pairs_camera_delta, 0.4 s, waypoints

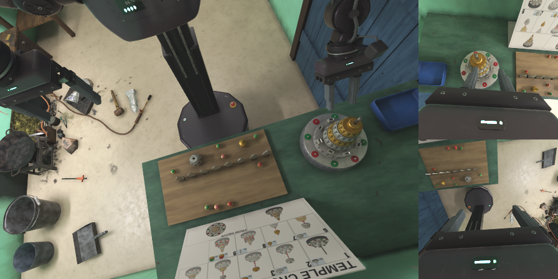R -290 -67 427, 19 31 93, -95 28 10, 110. L 342 -97 537, 29 80 53, -95 28 10, 45. Base. Camera 778, -19 -31 -93

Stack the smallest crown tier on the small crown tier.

R: position x=+0 y=+1 z=+0 | L: position x=-136 y=+36 z=+46 rotation rx=+2.2 ry=-0.3 rz=+0.2 | base forward=+0 left=+0 turn_left=+0.0
